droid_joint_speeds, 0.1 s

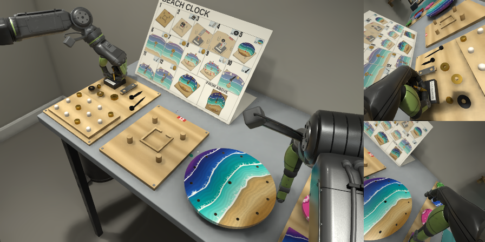R joints 96 51 -79 88 85 -71 13, 578 -241 155, -1 0 -100, 91 41 -1, 96, tips 15 -12 123, 21 106 124, 4 106 125, -13 107 122, -28 104 102. L joints 82 66 -83 69 119 -66 -58, 531 409 14, 0 -1 -100, -59 81 -1, 0, tips 17 -35 107, 19 -54 109, 6 -43 74, -10 -40 66, -21 -39 60. Torso joints 339. Base. Camera 204 -349 571, 48 56 -68, 79 -61 6

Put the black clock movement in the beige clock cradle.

[0.00, 0.00, 0.00, 0.00, 0.00, 0.00, 0.00, 0.00, 0.000, 0.000, 0.000, 0.000, 0.000, 0.000, 0.000, 0.000, 0.000, 0.000, 0.000, 0.000, 0.000, 0.000, 0.000, 0.00, 0.00, 0.00, 0.00, 0.00, 0.00, 0.00, 1.00, -0.001, -0.029, -0.020, 0.000, 0.022, -0.021, 0.000, 0.000, -0.010, 0.000, 0.000, -0.010, 0.010, 0.000, -0.010, 0.000, 0.000, 0.000, 0.00]
